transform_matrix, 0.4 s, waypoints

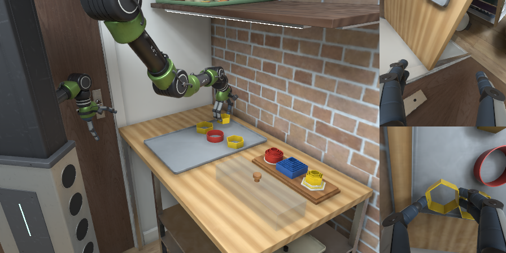R 686 -441 68, 0 0 -100, -86 51 0, 56, tips 0 -37 145, 12 36 147, -12 36 147. L 458 79 99, 53 -27 -80, -76 27 -60, 126, tips 0 75 145, 12 -74 147, -12 -74 147. Base. Camera -713 -603 682, 88 21 -43, 21 -98 -4
right matrix: -0.512 -0.859 -0.001 0.686 -0.859 0.512 0.004 -0.441 -0.003 0.003 -1.000 0.068; gripper: 0.056; thumb: 0.000 -0.037 0.145; index: 0.012 0.036 0.147; middle: -0.012 0.036 0.147
left matrix: -0.375 -0.758 0.534 0.458 -0.925 0.265 -0.273 0.079 0.066 -0.596 -0.800 0.099; gripper: 0.126; thumb: 0.000 0.075 0.145; index: 0.012 -0.074 0.147; middle: -0.012 -0.074 0.147
base: 0.000 0.000 0.000

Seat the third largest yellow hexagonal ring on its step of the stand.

right matrix: -0.768 -0.640 -0.004 0.567 -0.640 0.768 0.006 -0.538 -0.001 0.007 -1.000 0.097; gripper: 0.041; thumb: 0.000 -0.027 0.144; index: 0.012 0.029 0.146; middle: -0.012 0.029 0.146
left matrix: -0.375 -0.758 0.534 0.458 -0.925 0.265 -0.273 0.078 0.066 -0.596 -0.800 0.099
